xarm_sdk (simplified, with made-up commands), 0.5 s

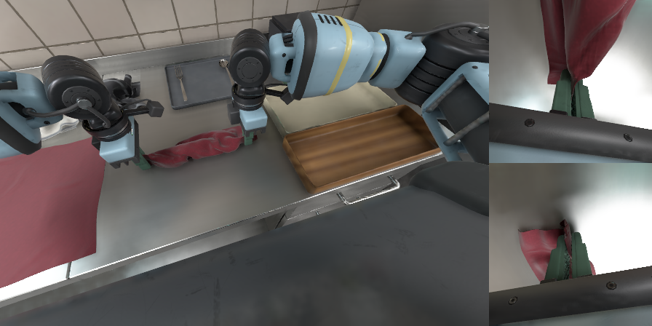R 489 -121 19, 0 1 -100, -100 0 0, 6. L 490 147 18, 0 0 -100, -100 -3 0, 2. Base. Head -17 57. Camera 190 -20 389, 52 -16 -84, -29 -96 0
right.set_servo_cartesian([489.5, -120.9, 19.3, 179.9, 0.5, -90.1])
right.set_gripper_position(44)
left.set_servo_cartesian([489.9, 146.5, 17.7, -179.9, -0.1, -88.0])
left.set_gripper_position(18)
base.move(0.0, 0.0, 0.0)
head.move(-17.1, 57.3)

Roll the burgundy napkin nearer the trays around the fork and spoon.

right.set_servo_cartesian([495.1, -111.7, 19.4, 180.3, 0.3, -89.0])
left.set_servo_cartesian([495.5, 161.6, 17.8, -179.9, 0.0, -89.7])
left.set_gripper_position(28)
base.move(0.1, 0.1, 0.0)
